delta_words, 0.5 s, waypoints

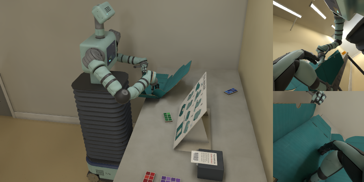R 75 908 1574, 1 100 1, 41 -1 91, 75, tips 12 -5 104, 18 83 105, 4 82 104. L 2 868 1801, -2 57 -82, -14 81 57, 72, tips 13 3 104, 18 -82 105, 4 -81 105. Base. Camera 922, -3 49 87, 100 7 0

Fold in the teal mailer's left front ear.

R down 8 near 2 tipnear 1 tipleft 1 open 1t500501500i500500500m499503502 L right 2 tipaway 0 close 1t500499500i500500500m500500500 B500500500
